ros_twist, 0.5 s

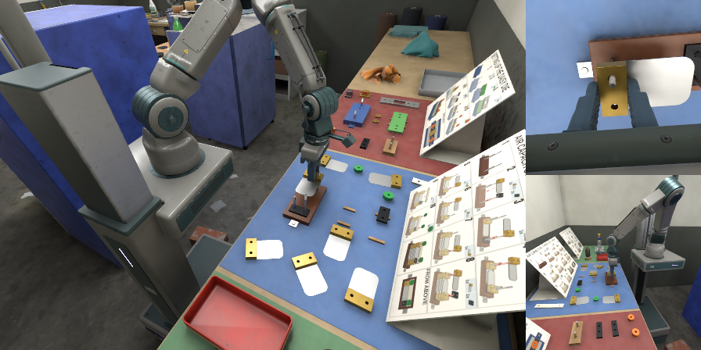R 208 -380 78, -1 -1 -100, -100 6 1, 28. Base. Camera -372 -514 588, 67 35 -66, 42 -90 -5

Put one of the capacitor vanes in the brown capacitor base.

twist: {linear: {x: -0.001, y: 0.000, z: -0.025}, angular: {x: 0.00, y: -0.01, z: 0.00}}
gripper: {position: 0.014}
cmd_vel: {linear: {x: 0.000, y: 0.000}, angular: {z: 0.000}}
